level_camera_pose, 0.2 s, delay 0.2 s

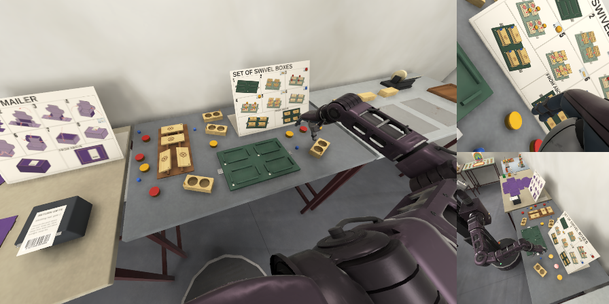R 319 419 480, 22 97 9, -38 0 93, 81, tips 13 -11 103, 20 89 104, 5 90 105, -9 34 56, -18 32 50. Base. Camera 537, 0 76 66, 100 0 0
R580605370522597509462500593081t500500500i500500500m500500500r500500500l500500500 B500500500

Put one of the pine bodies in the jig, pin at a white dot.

R583605370522597510457500590077t500505501i500492501m500495500
